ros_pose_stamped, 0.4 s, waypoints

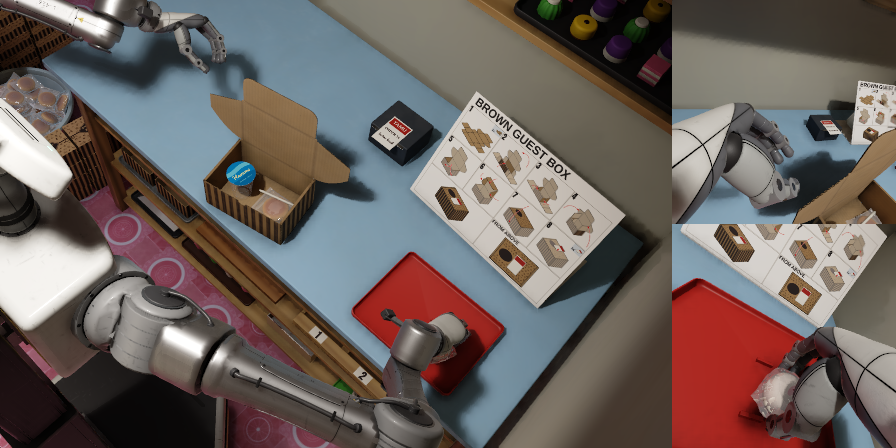R 558 -512 825, 3 -1 -100, 98 -21 3, 58, tips 13 15 134, 25 88 135, 7 90 135, -12 84 131. L 622 241 1064, 0 -71 -71, -100 0 1, 27, tips 15 -29 134, 25 -72 135, 6 -73 135, -11 -73 131. Base. Camera -54 -621 2213, 42 29 -86, 67 -74 8
right_pose: {position: {x: 0.5583, y: -0.5124, z: 0.8246}, orientation: {x: 0.779, y: 0.627, z: 0.010, w: 0.012}}
right_gripper: {position: 0.0576}
right_thumb: {thumb_x: 0.0128, thumb_y: 0.0152, thumb_z: 0.1338}
right_index: {index_x: 0.0250, index_y: 0.0879, index_z: 0.1354}
right_middle: {middle_x: 0.0065, middle_y: 0.0900, middle_z: 0.1354}
right_ring: {ring_x: -0.0115, ring_y: 0.0838, ring_z: 0.1311}
left_pose: {position: {x: 0.6216, y: 0.2410, z: 1.0635}, orientation: {x: 0.654, y: -0.652, z: 0.268, w: 0.273}}
left_gripper: {position: 0.0270}
left_thumb: {thumb_x: 0.0151, thumb_y: -0.0292, thumb_z: 0.1341}
left_index: {index_x: 0.0253, index_y: -0.0722, index_z: 0.1353}
left_middle: {middle_x: 0.0064, middle_y: -0.0727, middle_z: 0.1354}
left_ring: {ring_x: -0.0108, ring_y: -0.0731, ring_z: 0.1313}
base: {forward: 0.0000, left: 0.0000, turn_left: 0.000}

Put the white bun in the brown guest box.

right_pose: {position: {x: 0.5589, y: -0.5123, z: 0.8548}, orientation: {x: 0.779, y: 0.627, z: 0.010, w: 0.012}}
right_gripper: {position: 0.0431}
right_thumb: {thumb_x: 0.0133, thumb_y: 0.0268, thumb_z: 0.1329}
right_index: {index_x: 0.0241, index_y: 0.0808, index_z: 0.1346}
right_middle: {middle_x: 0.0065, middle_y: 0.0847, middle_z: 0.1345}
right_ring: {ring_x: -0.0115, ring_y: 0.0826, ring_z: 0.1310}
left_pose: {position: {x: 0.6214, y: 0.2411, z: 1.0637}, orientation: {x: 0.654, y: -0.652, z: 0.269, w: 0.273}}
left_gripper: {position: 0.0273}
left_thumb: {thumb_x: 0.0148, thumb_y: -0.0290, thumb_z: 0.1341}
left_index: {index_x: 0.0249, index_y: -0.0728, index_z: 0.1352}
left_middle: {middle_x: 0.0064, middle_y: -0.0721, middle_z: 0.1354}
base: {forward: 0.0000, left: -0.0001, turn_left: 0.000}
